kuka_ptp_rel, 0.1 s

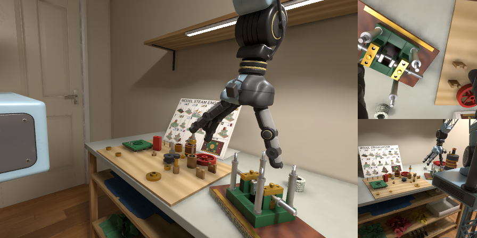R joints 42 27 24 123 -10 34 -100, 555 -173 972, 0 9 -100, 2 100 9, 152, tips 0 -93 177, 30 125 157, 0 90 178, -30 124 157. Torso joints 546. Camera 132 -349 1096, 73 66 -15, 68 -74 5

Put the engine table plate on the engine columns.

PTP_REL {A1 -0.54, A2 -0.26, A3 0.62, A4 -0.18, A5 -0.13, A6 0.57, A7 -0.29}
GRIP(148.3)
SET_thumb({thumb_x 0.0, thumb_y 4.1, thumb_z 0.6})
SET_middle({middle_x 0.0, middle_y -2.9, middle_z -0.1})
